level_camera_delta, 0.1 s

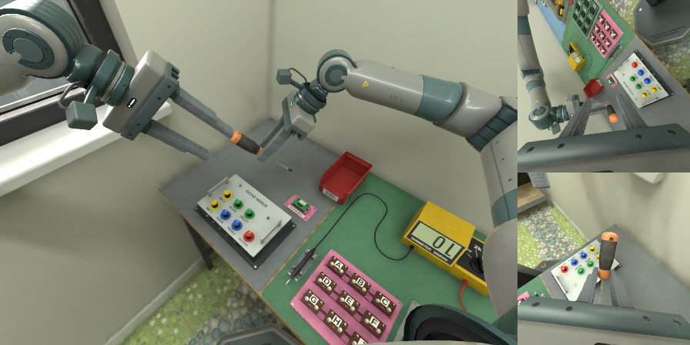R 10 429 444, -56 83 -6, 1 8 100, 26. L -85 292 331, 65 74 14, -73 67 -16, 60. Base. Head -12 49. Camera 629, 0 75 66, 100 0 0

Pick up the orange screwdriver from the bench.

R503489458503488510474 L500500500 B500500500 E500500
